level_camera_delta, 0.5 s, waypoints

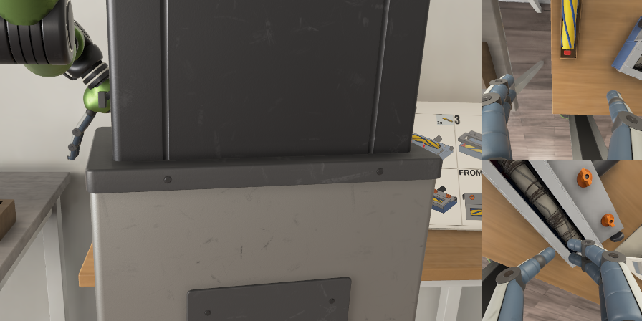R 76 364 1022, 5 100 5, 72 -7 69, 18, tips 0 -18 146, 12 17 147, -12 17 147. L -264 303 1028, 1 100 0, 100 -1 3, 126, tips 0 75 145, 12 -74 147, -12 -74 147. Base. Camera 474, 1 29 96, 100 -3 0

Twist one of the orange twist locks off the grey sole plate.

R500501501500500500501t500500500i500500500m500500500 L500500501500500500500 B547376675
